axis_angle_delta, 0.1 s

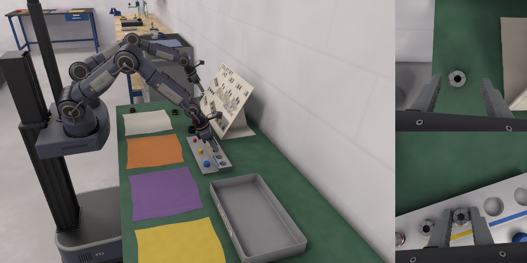R 636 -412 905, 44 -12 -89, -27 -96 0, 25. L 761 204 939, 48 -4 -88, -9 -100 0, 54. Base. Camera 264 -1370 1596, 25 82 -51, 96 -29 0

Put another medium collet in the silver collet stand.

right position: 0.0 0.0 -0.5; gripper: 0.0
left position: 0.0 0.0 0.0; gripper: 5.5
base: 0.0 0.0 0.0
